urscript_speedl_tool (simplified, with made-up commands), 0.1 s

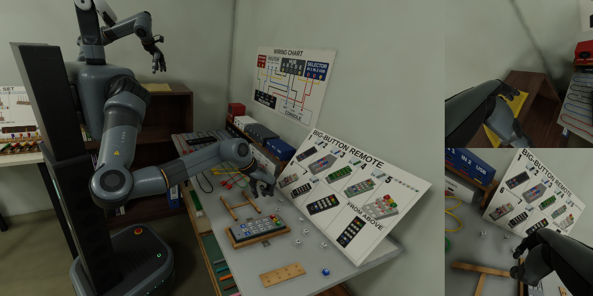R 170 479 609, 4 100 2, 100 -4 8, 6, tips 17 31 124, 25 62 125, 6 44 75, -13 40 67. L -343 145 1224, 0 100 0, -15 0 -99, 96, tips 17 13 122, 29 -106 123, 6 -107 125, -18 -107 121. Camera 555, 3 44 90, 100 -6 0

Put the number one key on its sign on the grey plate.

right: speedl(in_tool([0.199, -0.094, -0.003, -0.01, -0.02, 0.24]), a=5)
right: rq_move(237)
right: set_thumb([0.000, 0.000, 0.000])
right: set_index([0.000, 0.000, 0.000])
right: set_middle([0.000, 0.000, 0.000])
right: set_ring([0.000, 0.000, 0.000])
left: speedl(in_tool([0.000, 0.000, 0.000, 0.00, 0.00, 0.00]), a=5)
left: rq_move(0)
left: set_thumb([0.000, 0.000, 0.000])
left: set_index([0.000, 0.000, 0.000])
left: set_middle([0.000, 0.000, 0.000])
left: set_ring([0.000, 0.000, 0.000])
